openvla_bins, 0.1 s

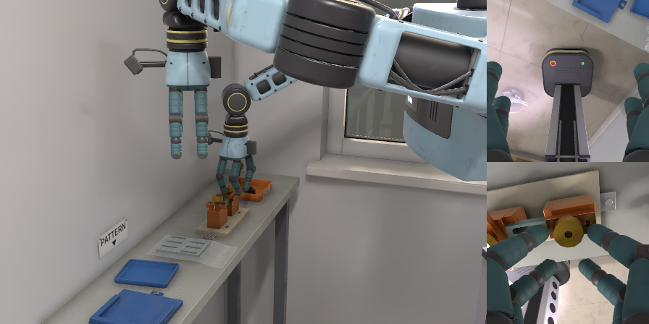R -18 62 1567, 0 95 30, 48 -27 84, 33, tips 18 -24 131, 19 25 131, -19 18 130, -19 -18 130. L -82 -37 967, 0 95 30, -8 -30 95, 112, tips 19 66 131, 19 -66 131, -19 -66 131, -19 66 131. Base. Camera 618, 1 -95 -30

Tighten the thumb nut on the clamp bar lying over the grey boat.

128 127 131 128 84 114 72 128 128 128 128 127 128 128 128 128 128 127 128 128 128 128 128 128 128 255 128 128 128 128 128 128 128 128 128 128 128 128 128 128 128
